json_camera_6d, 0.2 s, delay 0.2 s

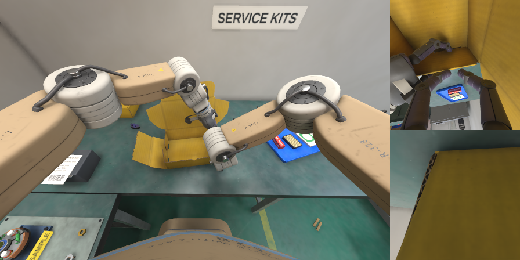R 102 64 627, 7 -8 99, -100 5 7, 5, tips 0 -12 146, 0 9 144. L 94 5 569, 43 49 76, -5 -83 56, 12, tips 0 14 146, 0 -15 147. Base. Head 0 48. Camera 1332, 0 -66 -75
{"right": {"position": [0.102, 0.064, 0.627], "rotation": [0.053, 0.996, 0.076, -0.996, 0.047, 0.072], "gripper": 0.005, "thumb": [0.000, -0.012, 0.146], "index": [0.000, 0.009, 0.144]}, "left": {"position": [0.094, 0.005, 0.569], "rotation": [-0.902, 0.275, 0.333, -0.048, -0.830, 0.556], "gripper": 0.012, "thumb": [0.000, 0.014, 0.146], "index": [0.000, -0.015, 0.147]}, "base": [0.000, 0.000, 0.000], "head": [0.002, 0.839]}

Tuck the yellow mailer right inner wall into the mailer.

{"right": {"position": [0.101, 0.065, 0.628], "rotation": [0.053, 0.996, 0.075, -0.996, 0.047, 0.072], "gripper": 0.000, "thumb": [0.000, -0.005, 0.142], "index": [0.000, 0.001, 0.141]}, "left": {"position": [0.094, 0.003, 0.574], "rotation": [-0.901, 0.319, 0.294, -0.111, -0.825, 0.554], "gripper": 0.000, "thumb": [0.000, 0.005, 0.146], "index": [0.000, -0.008, 0.147]}, "base": [0.000, 0.000, 0.000], "head": [0.002, 0.839]}
